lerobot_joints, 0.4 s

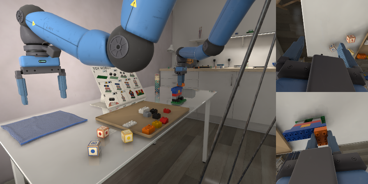R joints 32 33 63 0 -96 -39, 542 -506 124, 0 0 -100, 12 -99 0, 30. L joints 20 19 96 0 -115 -20, 509 372 183, 0 0 -100, 0 -100 0, 94. Torso joints 714. Base. Camera -17 484 276, 70 -69 -19, -70 -71 -3
{"right_j1.pos": 32.2, "right_j2.pos": 32.7, "right_j3.pos": 62.9, "right_j4.pos": 0.0, "right_j5.pos": -95.7, "right_j6.pos": -39.0, "right_grip.pos": 32, "left_j1.pos": 20.1, "left_j2.pos": 18.9, "left_j3.pos": 95.8, "left_j4.pos": 0.0, "left_j5.pos": -114.7, "left_j6.pos": -20.1, "left_grip.pos": 100, "t1.pos": 714.4, "forward.pos": 0.0, "left.pos": 0.0, "turn_left.pos": 0.0}

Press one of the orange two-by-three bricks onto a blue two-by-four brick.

{"right_j1.pos": 32.2, "right_j2.pos": 33.0, "right_j3.pos": 60.0, "right_j4.pos": 0.0, "right_j5.pos": -93.2, "right_j6.pos": -39.0, "right_grip.pos": 1, "left_j1.pos": 19.9, "left_j2.pos": 19.0, "left_j3.pos": 95.5, "left_j4.pos": -0.1, "left_j5.pos": -114.6, "left_j6.pos": -19.9, "left_grip.pos": 100, "t1.pos": 714.2, "forward.pos": 0.0, "left.pos": 0.0, "turn_left.pos": 0.0}
